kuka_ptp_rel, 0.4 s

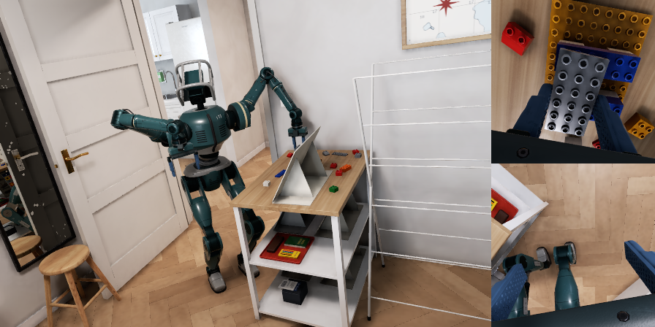R joints -36 132 42 111 -60 77 -135, 409 -255 998, 0 0 -100, 0 -100 0, 110. L joints 18 134 -71 122 118 -35 108, 163 532 840, 0 -1 -100, 81 59 0, 47. Torso joints 319. Base. Camera 1990 -620 1531, -87 37 -33, 44 88 -17

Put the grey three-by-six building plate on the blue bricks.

L: PTP_REL {A1 -2.15, A2 -1.17, A3 -0.41, A4 0.03, A5 -1.23, A6 2.69, A7 4.54}
L: GRIP(36.7)
